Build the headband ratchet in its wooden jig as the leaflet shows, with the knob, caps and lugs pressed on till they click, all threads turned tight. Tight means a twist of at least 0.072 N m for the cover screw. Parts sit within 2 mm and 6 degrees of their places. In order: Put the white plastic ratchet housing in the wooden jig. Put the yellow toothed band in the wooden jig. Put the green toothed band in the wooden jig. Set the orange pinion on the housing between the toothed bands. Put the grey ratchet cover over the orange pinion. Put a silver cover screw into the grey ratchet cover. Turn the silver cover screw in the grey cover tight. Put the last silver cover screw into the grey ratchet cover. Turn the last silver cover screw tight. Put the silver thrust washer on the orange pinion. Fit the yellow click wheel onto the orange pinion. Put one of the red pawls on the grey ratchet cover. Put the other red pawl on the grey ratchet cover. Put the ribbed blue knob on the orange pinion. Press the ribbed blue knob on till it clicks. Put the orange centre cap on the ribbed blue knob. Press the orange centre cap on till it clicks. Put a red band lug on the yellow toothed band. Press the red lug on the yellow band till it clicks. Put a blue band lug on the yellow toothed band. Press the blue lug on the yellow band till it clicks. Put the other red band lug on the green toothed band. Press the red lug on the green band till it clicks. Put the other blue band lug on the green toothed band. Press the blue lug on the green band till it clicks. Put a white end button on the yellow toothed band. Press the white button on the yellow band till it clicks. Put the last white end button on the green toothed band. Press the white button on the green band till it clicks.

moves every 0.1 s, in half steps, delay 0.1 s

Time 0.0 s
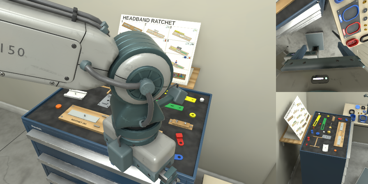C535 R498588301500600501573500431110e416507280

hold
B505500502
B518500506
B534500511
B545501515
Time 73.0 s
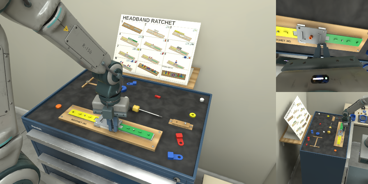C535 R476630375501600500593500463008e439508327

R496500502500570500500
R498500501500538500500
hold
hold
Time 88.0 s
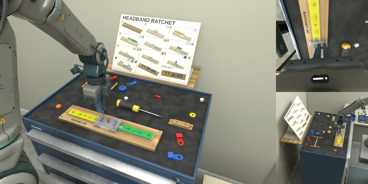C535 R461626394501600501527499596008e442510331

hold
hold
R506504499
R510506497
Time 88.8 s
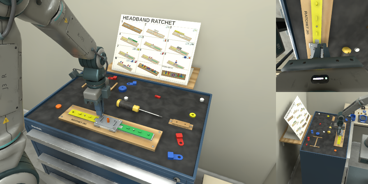C535 R462628394500600502525498597008e443510332

R500510500
R500510500
hold
hold
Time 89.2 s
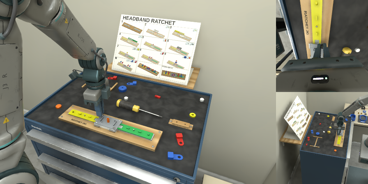C535 R462628394501600502525498597008e443510332

R500502500
R500494500
hold
R500494500
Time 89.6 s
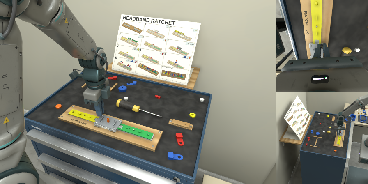C535 R462628394500600502525498597008e443510331

R503498501
R503502501
R500506500
R500508500
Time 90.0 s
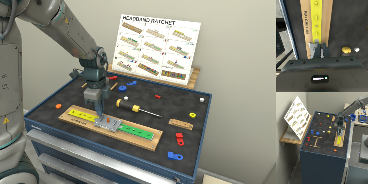C535 R462628394500600501525499597008e443510332

R500510500
R500508500
R500504500
hold
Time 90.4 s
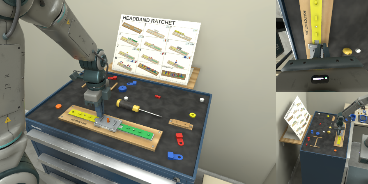C535 R462630394500600502525498597008e444510332

hold
R501500502500550500500
R502500504500600500500
R504500505498618501500
R506500504498618501500
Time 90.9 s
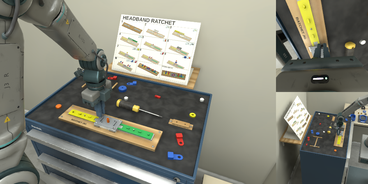C535 R463630395501600501567499574008e443511334

R506500504500618500500
R507500501500618500500
R509500500501620502500
R508500498501616502500
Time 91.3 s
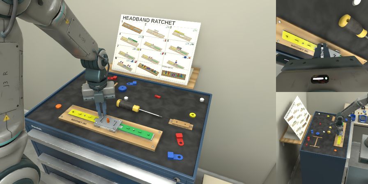C535 R464630395501600501600499506008e441511335

R505500497500594500500
R504500498500560500510
R500500500500488500506
R496500502500418500500
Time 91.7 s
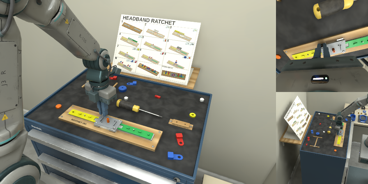C535 R465630395500600501581500441010e440511336

R494500501500386500500
R492500502500382500500
R493500499502382499500
R492500497501380497500
